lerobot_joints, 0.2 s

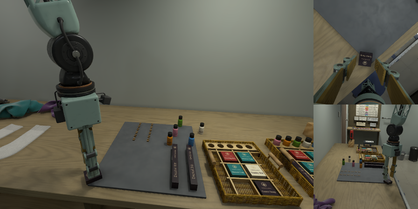R joints 44 25 141 1 14 7, 375 -326 71, 0 0 -100, -79 -62 0, 61. Torso joints 59. Base. Camera 7 -571 442, 92 9 -39, 10 -99 2
{"j1.pos": 43.6, "j2.pos": 25.4, "j3.pos": 140.9, "j4.pos": 1.2, "j5.pos": 13.7, "j6.pos": 7.2, "grip.pos": 35, "t1.pos": 59.5, "forward.pos": 0.0, "left.pos": 0.0, "turn_left.pos": 0.0}

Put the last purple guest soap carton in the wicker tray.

{"j1.pos": 43.5, "j2.pos": 27.0, "j3.pos": 141.1, "j4.pos": 1.4, "j5.pos": 11.9, "j6.pos": 7.1, "grip.pos": 35, "t1.pos": 59.4, "forward.pos": 0.0, "left.pos": 0.0, "turn_left.pos": 0.0}
